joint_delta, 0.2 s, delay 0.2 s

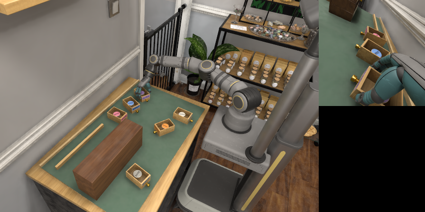R joints 35 86 68 42 -30 72 -62, 600 -12 44, -23 13 -97, 49 87 0, 53, tips 13 6 105, 18 71 105, 3 72 105. Torso joints 481. Base. Camera 99 927 939, 29 -68 -68, -89 -45 7

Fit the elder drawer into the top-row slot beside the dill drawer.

R556458514609478433561485t501523497i499484498m500491499 B500500500
